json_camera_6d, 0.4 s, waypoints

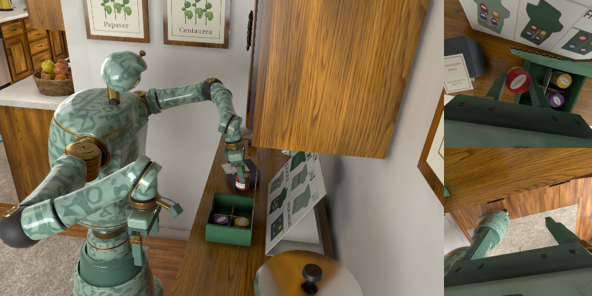R -190 244 936, -5 88 46, -16 45 -88, 110. L 75 100 1347, 22 86 45, -9 48 -87, 48. Base. Camera 859, 4 -88 -47
{"right": {"position": [-0.190, 0.244, 0.936], "rotation": [0.987, 0.114, -0.116, -0.156, 0.453, -0.878], "gripper": 0.110}, "left": {"position": [0.075, 0.100, 1.347], "rotation": [0.970, -0.154, -0.189, -0.094, 0.478, -0.873], "gripper": 0.048}, "base": [0.000, 0.000, 0.000]}

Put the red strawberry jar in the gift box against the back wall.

{"right": {"position": [-0.190, 0.244, 0.936], "rotation": [0.987, 0.113, -0.117, -0.156, 0.455, -0.877], "gripper": 0.110}, "left": {"position": [0.076, 0.145, 1.284], "rotation": [0.965, -0.140, -0.223, -0.133, 0.470, -0.872], "gripper": 0.038}, "base": [0.000, 0.000, 0.000]}
